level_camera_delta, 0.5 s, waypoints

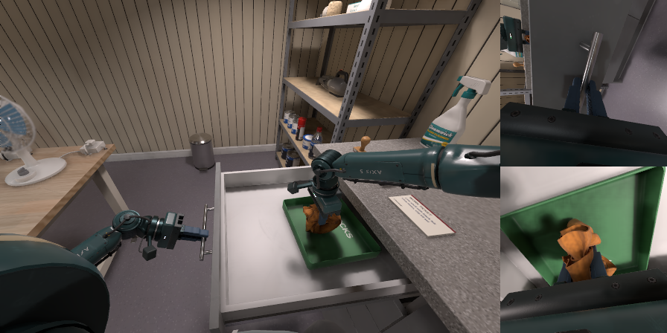R 220 469 374, 14 99 2, -13 0 99, 18. L -143 504 332, 90 42 12, -41 91 -5, 12. Base. Head 20 36. Camera 1300, 0 59 81, 100 0 0

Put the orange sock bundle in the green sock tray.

R522541503500499504499 L501498497500501498488 B500500500
